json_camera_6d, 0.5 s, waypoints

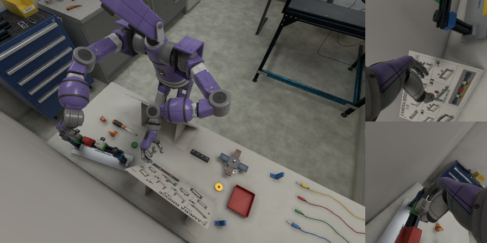R -560 66 918, -3 51 86, -95 -28 14, 44, tips 15 17 124, 24 77 125, 6 77 125, -10 40 66. L -133 166 881, 40 81 43, 75 -56 35, 53, tips 15 -12 124, 23 -81 125, 6 -81 125, -10 -40 66. Base. Camera 1063, 1 -52 -85
{"right": {"position": [-0.560, 0.066, 0.918], "rotation": [-0.315, 0.812, -0.492, -0.949, -0.283, 0.140], "gripper": 0.044, "thumb": [0.015, 0.017, 0.124], "index": [0.024, 0.077, 0.125], "middle": [0.006, 0.077, 0.125], "ring": [-0.010, 0.040, 0.066]}, "left": {"position": [-0.133, 0.166, 0.881], "rotation": [-0.523, -0.179, 0.834, 0.751, -0.559, 0.351], "gripper": 0.053, "thumb": [0.015, -0.012, 0.124], "index": [0.023, -0.081, 0.125], "middle": [0.006, -0.081, 0.125], "ring": [-0.010, -0.040, 0.066]}, "base": [0.000, 0.000, 0.000]}

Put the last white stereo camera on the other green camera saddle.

{"right": {"position": [-0.569, 0.015, 0.891], "rotation": [-0.315, 0.812, -0.491, -0.949, -0.284, 0.141], "gripper": 0.059, "thumb": [0.015, 0.010, 0.124], "index": [0.024, 0.084, 0.125], "middle": [0.006, 0.084, 0.125], "ring": [-0.010, 0.040, 0.065]}, "left": {"position": [-0.133, 0.166, 0.881], "rotation": [-0.523, -0.179, 0.834, 0.751, -0.559, 0.351], "gripper": 0.053, "thumb": [0.015, -0.013, 0.124], "index": [0.023, -0.080, 0.125], "middle": [0.006, -0.081, 0.125], "ring": [-0.010, -0.040, 0.066]}, "base": [0.000, 0.000, 0.000]}
